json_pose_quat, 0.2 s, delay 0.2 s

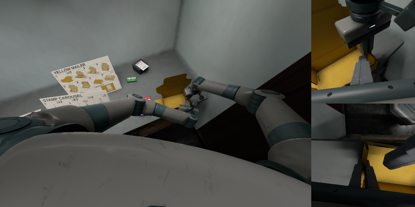R 626 -180 32, 10 5 -99, -45 89 0, 8. L 560 -164 96, 81 -3 -58, -4 -100 -1, 0. Base. Camera 117 9 875, 44 8 -89, 18 -98 0
{"right": {"position": [0.626, -0.180, 0.032], "rotation": [0.055, -0.233, 0.971, 0.014], "gripper": 0.008}, "left": {"position": [0.560, -0.164, 0.096], "rotation": [0.007, 0.889, -0.021, 0.457], "gripper": 0.000}, "base": [0.000, 0.000, 0.000]}

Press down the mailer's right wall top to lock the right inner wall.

{"right": {"position": [0.626, -0.180, 0.030], "rotation": [0.052, -0.233, 0.971, 0.013], "gripper": 0.000}, "left": {"position": [0.584, -0.196, 0.083], "rotation": [0.008, 0.887, -0.019, 0.460]}}
